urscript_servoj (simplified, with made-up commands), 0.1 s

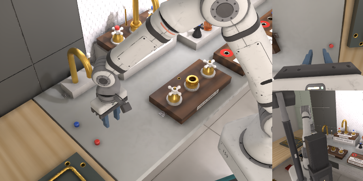R joints 29 26 110 -3 42 38, 491 -249 78, 0 -4 -100, 91 42 -2, 35. Torso joints 433. Base. Camera 620 414 894, -22 -67 -71, -94 34 -3
servoj([0.5091, 0.4619, 1.9243, -0.0504, 0.7354, 0.6698])
rq_move(174)
set_torso([0.433])
set_base([0.000, 0.000, 0.0000])

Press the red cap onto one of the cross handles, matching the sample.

servoj([0.4591, 0.5632, 1.7938, -0.0121, 0.7837, 0.6940])
